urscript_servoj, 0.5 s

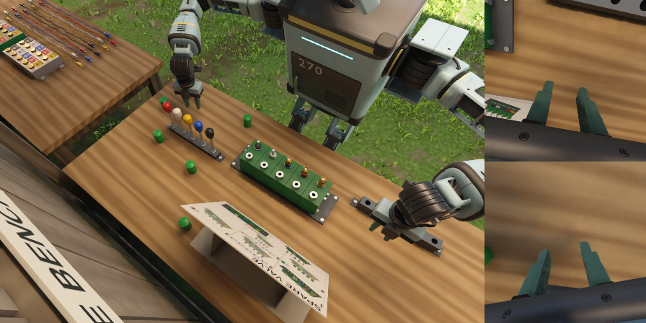R joints 88 84 -94 116 78 -70 9, 350 -443 56, 0 1 -100, -42 91 1, 40. L joints 106 73 -92 109 89 -87 36, 430 403 171, 0 -1 -100, 0 100 -1, 32. Torso joints 474. Base. Camera 824 260 904, -39 -35 -85, -63 77 -3
servoj([1.5439, 1.4736, -1.6382, 2.0259, 1.3687, -1.2285, 0.1528]) # right
rq_move(162) # right
servoj([1.8557, 1.2701, -1.5971, 1.8979, 1.5573, -1.5253, 0.6289]) # left
rq_move(181) # left
set_torso([0.474])
set_base([0.000, 0.000, 0.0000])

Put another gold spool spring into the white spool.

servoj([1.5436, 1.4759, -1.6384, 2.0279, 1.3687, -1.2271, 0.1525]) # right
servoj([1.8562, 1.2712, -1.5970, 1.9007, 1.5571, -1.5264, 0.6305]) # left
set_base([0.041, 0.003, -0.2510])
